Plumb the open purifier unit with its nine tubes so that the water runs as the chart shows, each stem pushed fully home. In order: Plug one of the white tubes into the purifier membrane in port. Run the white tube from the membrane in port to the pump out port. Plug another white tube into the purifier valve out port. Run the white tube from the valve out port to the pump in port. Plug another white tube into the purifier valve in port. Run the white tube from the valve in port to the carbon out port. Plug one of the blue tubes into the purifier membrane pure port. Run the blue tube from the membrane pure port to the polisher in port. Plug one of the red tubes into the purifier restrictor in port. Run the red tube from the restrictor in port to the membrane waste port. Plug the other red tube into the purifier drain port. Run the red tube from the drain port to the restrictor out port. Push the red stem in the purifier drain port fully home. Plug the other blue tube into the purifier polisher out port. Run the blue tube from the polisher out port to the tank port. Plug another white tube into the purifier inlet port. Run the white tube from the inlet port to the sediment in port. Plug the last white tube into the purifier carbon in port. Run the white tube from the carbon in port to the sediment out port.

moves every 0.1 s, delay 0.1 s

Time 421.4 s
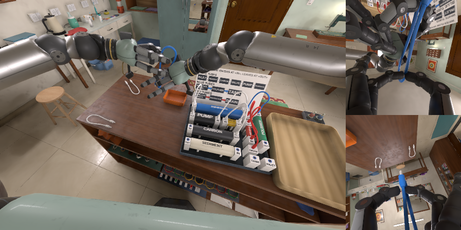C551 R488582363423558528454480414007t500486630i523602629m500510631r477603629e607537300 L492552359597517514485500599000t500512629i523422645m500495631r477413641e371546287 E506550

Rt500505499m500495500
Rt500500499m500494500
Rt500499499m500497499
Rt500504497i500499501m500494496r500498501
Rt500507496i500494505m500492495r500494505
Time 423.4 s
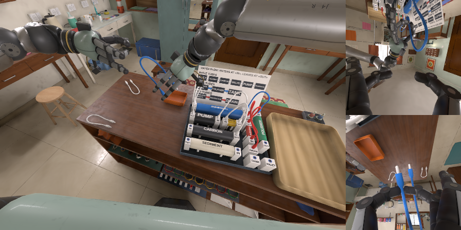C551 R499584364452582531450503414003t500487630i523583643m500507631r477583642e596519300 L461544356597517515485500599043t500532629i523403634m500471630r477398630e362547269 E506550

Ri500497501m500492495r500496502 L468486498
Ri500496502 L482491498i500496496
Rt500506496
Ri500497501r500498501 L502499499i500496497
Rr500498501
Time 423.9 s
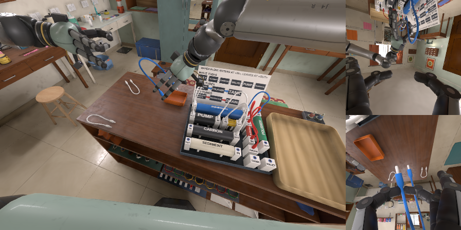C551 R499584364453583531450503414003t500487630i523579645m500507631r477580644e596519301 L453541355598517514485500599043t500531629i523401632m500471630r477398629e361547267 E506550

hold
R501499498t500506497m500492496 Li500499499
hold
hold
hold
